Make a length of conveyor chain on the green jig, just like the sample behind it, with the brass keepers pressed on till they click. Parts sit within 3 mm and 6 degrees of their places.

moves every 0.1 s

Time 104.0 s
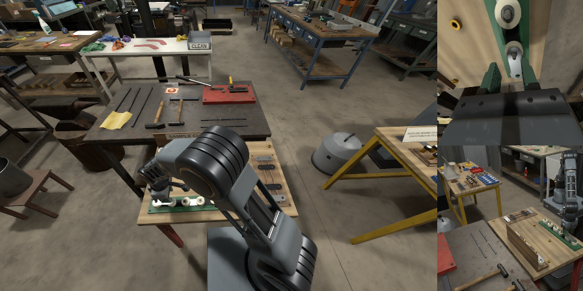C548 R446662325500600500503500400042e498554290

R554496528
R555499529
R556500529
R556500529
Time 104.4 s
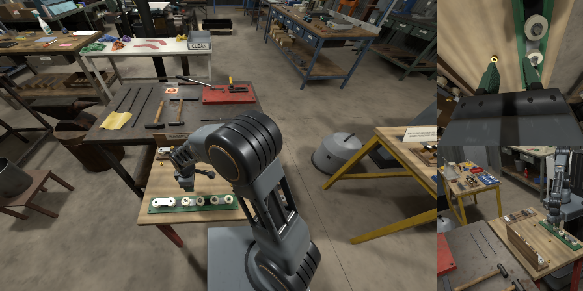C548 R470661337500600500503500400044e509549294

R557500529
R556500529
R556500529
R556501530
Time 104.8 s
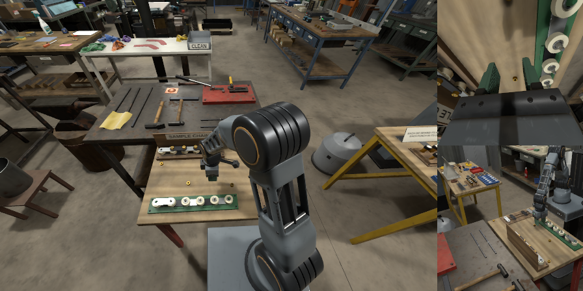C548 R495661349500600500503500400044e520548298

R557501530500500500500
R556500530
R556500530
R556500530
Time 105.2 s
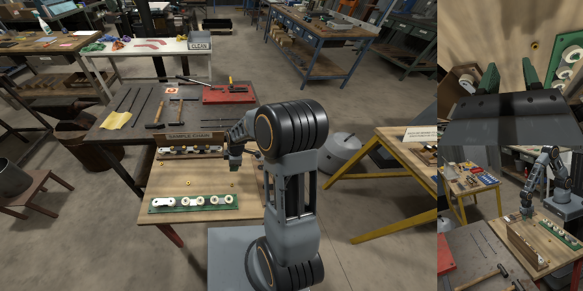C548 R520661362499600500503500400044e530549304

R556501529
R557500530
R557500530
R556501530
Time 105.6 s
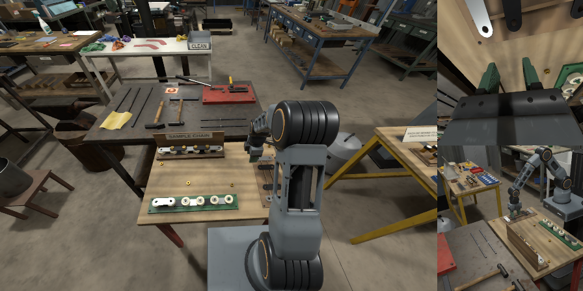C548 R544660374500600500503500400044e541554311

R553502528
R538508521
R522514512500499500500
R509511505
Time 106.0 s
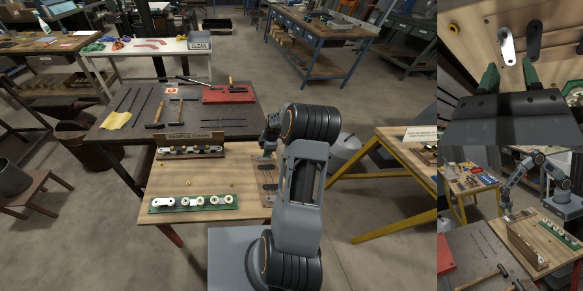C548 R561664382499600499504499400044e549561318

hold
R500500501501500499500
hold
hold
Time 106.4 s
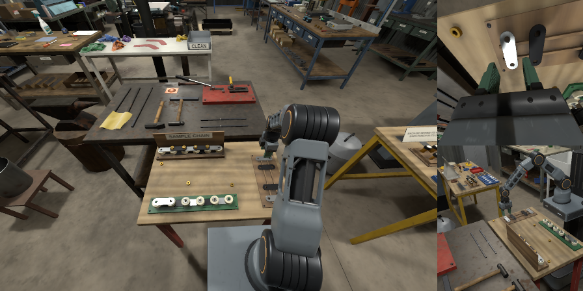C548 R562665383500600500504500400044e549561318

hold
hold
R500507500
R500515500
R501524501
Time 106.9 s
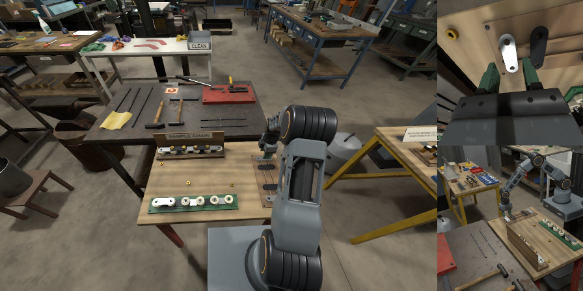C548 R562669383500600500504500400044e549563320

R501527501
R501522500
R500512500
R500505500
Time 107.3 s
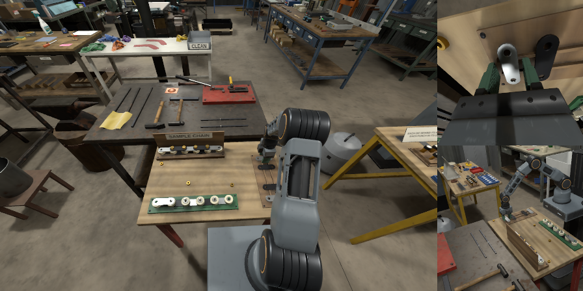C548 R562677383500600500504500400044e550568324

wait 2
R500499500500500500473
hold
R500500500
hold
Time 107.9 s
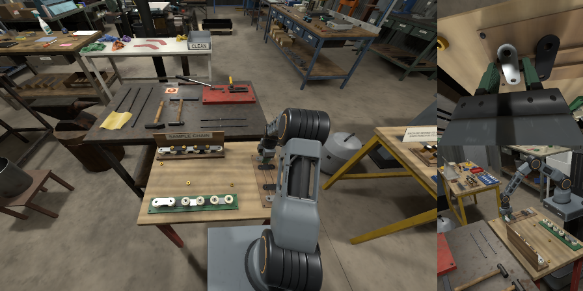C548 R562677383500600500504500400042e550568324

hold
hold
hold
hold
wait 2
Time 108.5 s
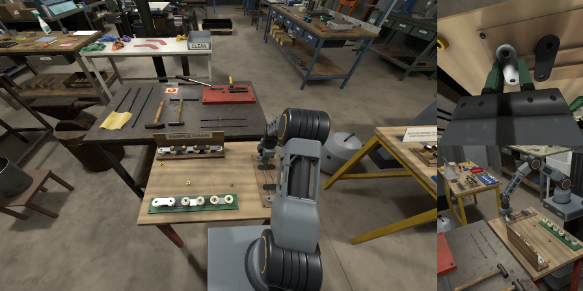C548 R562677383500600500504500400028e550568324

R500488500
R499474499
R494458496
R486453490
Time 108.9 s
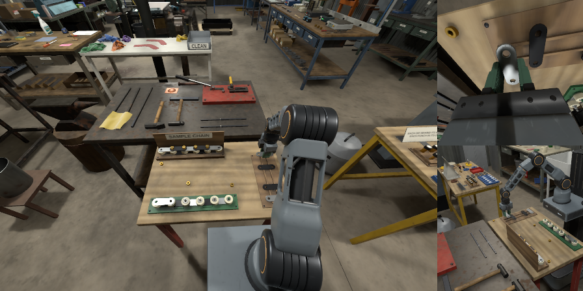C548 R560664382500600500504500400028e549562319

R470467479
R454486468
R447497463
R446500461
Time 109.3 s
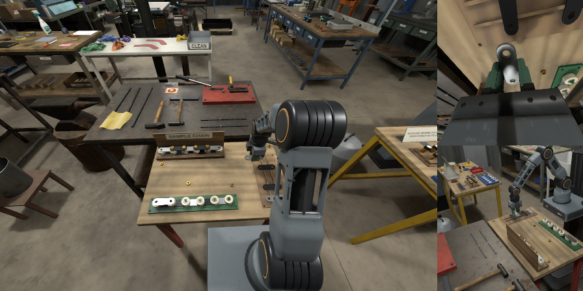C548 R541658369501600500504500400028e540551307

R447500462
R447500462
R446500462
R446500462
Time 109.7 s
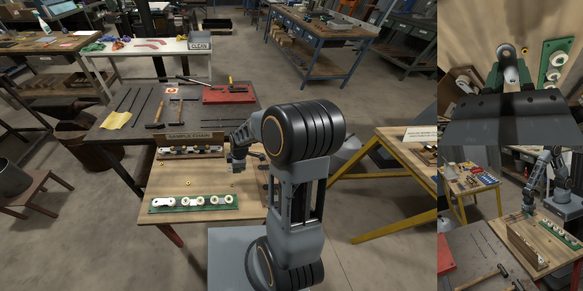C548 R517658352501600500504500400028e531546298

R447500463
R447500462
R447500462
R446500462
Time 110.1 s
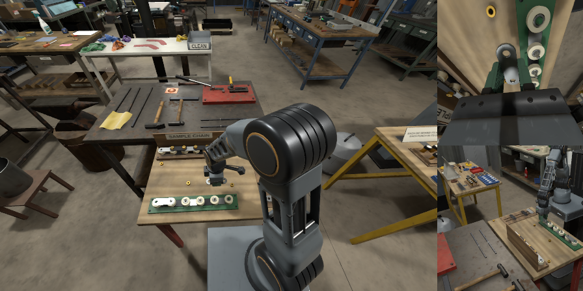C548 R493658336501600500504500400028e523544290

R447501463
R449502465
R463508474
R478513485
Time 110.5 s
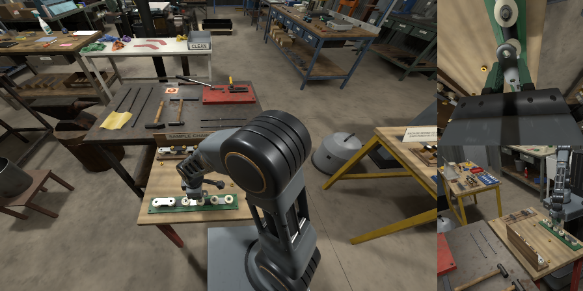C548 R475660323501600500504500400028e514544286

R491510494
R497504498500501500500
hold
hold
hold
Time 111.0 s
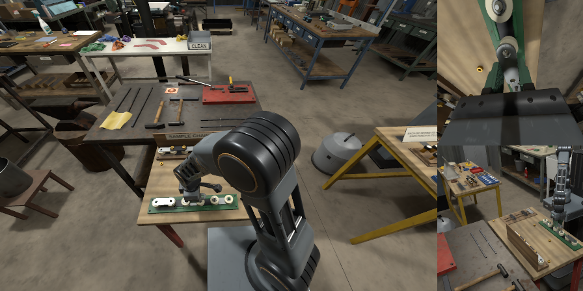C548 R473662322500600500503500400028e512546287

hold
hold
R494502501
R489505500
R491508500
